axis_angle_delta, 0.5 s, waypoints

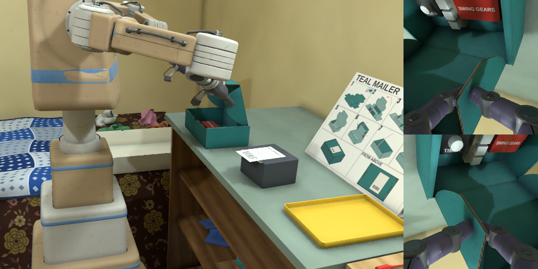R 457 -96 976, 64 51 -57, -30 85 43, 0, tips 0 -5 144, 0 9 147. L 456 101 975, 65 -50 -57, 28 86 -43, 0, tips 0 5 144, 0 -8 147. Base. Camera -77 -1314 1336, 33 88 -34, 94 -33 5

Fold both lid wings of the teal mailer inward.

right position: -2.2 0.3 -3.0; rotation: 0.19 -0.97 -0.14 18.7; thumb: 0.0 1.0 -0.5; index: 0.0 -2.5 -1.4
left position: -2.2 -0.4 -3.0; rotation: -0.17 -0.98 0.14 18.4; gripper: 0.0; thumb: 0.0 -1.2 -0.5; index: 0.0 2.4 -1.4
base: -0.1 0.0 0.0
